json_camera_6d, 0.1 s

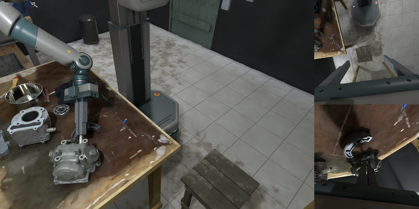R -273 98 729, 7 98 -18, 89 -14 -44, 4. L 256 -323 633, -1 74 67, 76 -43 49, 128. Camera 633, 1 -75 -67
{"right": {"position": [-0.273, 0.098, 0.729], "rotation": [0.453, 0.134, 0.881, 0.889, -0.142, -0.435], "gripper": 0.004}, "left": {"position": [0.256, -0.323, 0.633], "rotation": [-0.654, -0.508, 0.561, 0.756, -0.433, 0.491], "gripper": 0.128}}

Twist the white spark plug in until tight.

{"right": {"position": [-0.274, 0.098, 0.728], "rotation": [0.402, 0.144, 0.904, 0.913, -0.137, -0.384], "gripper": 0.019}, "left": {"position": [0.256, -0.323, 0.633], "rotation": [-0.655, -0.507, 0.561, 0.756, -0.432, 0.492], "gripper": 0.128}}
